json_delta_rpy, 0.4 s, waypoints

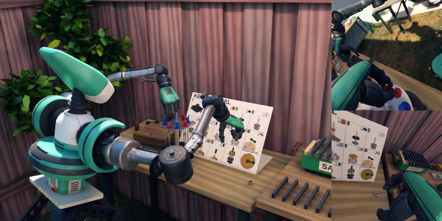R 541 -393 241, 5 16 -99, 94 -34 0, 45, tips 15 17 124, 24 76 125, 7 77 125, -10 40 66, -21 39 60. L 496 -68 264, 1 1 -100, 38 92 1, 7, tips 16 -34 125, 22 -54 125, 4 -57 125, -10 -40 66, -22 -39 59. Base. Camera -529 -1230 888, 61 70 -36, 74 -67 -5

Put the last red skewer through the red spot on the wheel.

{"right": {"position": {"x": -0.2, "y": -0.1, "z": -0.1}, "grip": 0.46, "thumb": {"thumb_x": 0.1, "thumb_y": -0.2, "thumb_z": 0.0}, "index": {"index_x": -0.3, "index_y": -0.2, "index_z": 0.4}, "middle": {"middle_x": 0.0, "middle_y": 0.1, "middle_z": 0.0}, "ring": {"ring_x": -0.1, "ring_y": 0.1, "ring_z": 0.2}, "little": {"little_x": 0.2, "little_y": 0.4, "little_z": -0.2}}, "left": {"position": {"x": -0.4, "y": -0.1, "z": -15.8}, "grip": 0.00, "thumb": {"thumb_x": 0.1, "thumb_y": -7.1, "thumb_z": -2.0}, "index": {"index_x": -0.8, "index_y": 3.7, "index_z": -1.7}, "middle": {"middle_x": 0.4, "middle_y": 3.6, "middle_z": -1.5}, "ring": {"ring_x": -0.3, "ring_y": -0.1, "ring_z": -0.5}, "little": {"little_x": 0.3, "little_y": -0.1, "little_z": -0.1}}, "base": {"forward": 0.0, "left": -0.1, "turn_left": 0.0}}
